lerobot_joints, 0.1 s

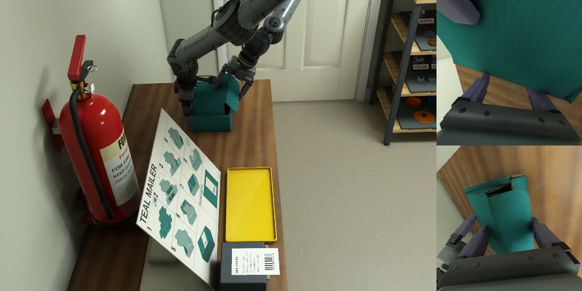R joints 10 26 -72 91 15 -52 -32, 371 -58 90, 50 12 -86, -86 -4 -51, 88. L joints 45 0 -82 31 -39 -10 107, 509 -11 56, 12 -33 -94, -3 94 -34, 80. Torso joints 762. Base. Camera 99 1301 1025, 18 -74 -65, -98 -18 -7
{"right_j1.pos": 10.2, "right_j2.pos": 26.4, "right_j3.pos": -71.7, "right_j4.pos": 90.7, "right_j5.pos": 15.3, "right_j6.pos": -51.9, "right_j7.pos": -32.4, "right_grip.pos": 93, "left_j1.pos": 45.2, "left_j2.pos": -0.1, "left_j3.pos": -81.8, "left_j4.pos": 31.2, "left_j5.pos": -39.1, "left_j6.pos": -10.2, "left_j7.pos": 107.2, "left_grip.pos": 85, "t1.pos": 762.4, "forward.pos": 0.0, "left.pos": 0.0, "turn_left.pos": 0.0}

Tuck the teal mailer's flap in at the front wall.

{"right_j1.pos": 10.6, "right_j2.pos": 26.8, "right_j3.pos": -70.7, "right_j4.pos": 92.1, "right_j5.pos": 14.3, "right_j6.pos": -53.0, "right_j7.pos": -32.3, "right_grip.pos": 87, "left_j1.pos": 45.0, "left_j2.pos": 0.1, "left_j3.pos": -81.8, "left_j4.pos": 31.7, "left_j5.pos": -39.3, "left_j6.pos": -10.2, "left_j7.pos": 107.2, "left_grip.pos": 85, "t1.pos": 762.3, "forward.pos": 0.0, "left.pos": 0.1, "turn_left.pos": 0.0}
